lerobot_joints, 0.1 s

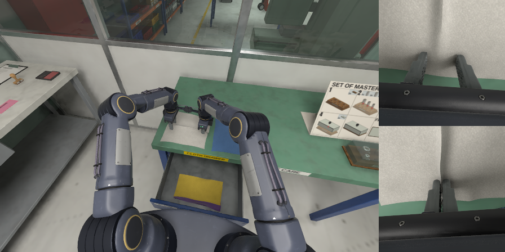R joints -21 80 -3 43 -18 64 -55, 620 33 863, 1 0 -100, 100 -10 1, 2. L joints 11 68 19 56 -44 64 -77, 637 217 866, 1 0 -100, -100 10 0, 44. Torso joints 577. Base. Head 10 50. Camera 50 15 1586, 63 11 -77, 17 -98 0
{"right_j1.pos": -21.3, "right_j2.pos": 80.5, "right_j3.pos": -2.7, "right_j4.pos": 43.4, "right_j5.pos": -17.9, "right_j6.pos": 64.1, "right_j7.pos": -54.7, "right_grip.pos": 2, "left_j1.pos": 11.2, "left_j2.pos": 67.6, "left_j3.pos": 19.4, "left_j4.pos": 55.9, "left_j5.pos": -43.6, "left_j6.pos": 63.6, "left_j7.pos": -77.3, "left_grip.pos": 40, "t1.pos": 577.0, "forward.pos": 0.0, "left.pos": 0.0, "turn_left.pos": 0.0, "pan.pos": 10.0, "tilt.pos": 50.0}

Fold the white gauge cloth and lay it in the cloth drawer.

{"right_j1.pos": -21.1, "right_j2.pos": 80.8, "right_j3.pos": -2.8, "right_j4.pos": 43.4, "right_j5.pos": -17.9, "right_j6.pos": 63.7, "right_j7.pos": -54.7, "right_grip.pos": 3, "left_j1.pos": 11.2, "left_j2.pos": 67.9, "left_j3.pos": 19.4, "left_j4.pos": 55.7, "left_j5.pos": -43.6, "left_j6.pos": 63.5, "left_j7.pos": -77.4, "left_grip.pos": 40, "t1.pos": 576.6, "forward.pos": 0.0, "left.pos": 0.0, "turn_left.pos": 0.0, "pan.pos": 10.0, "tilt.pos": 50.0}
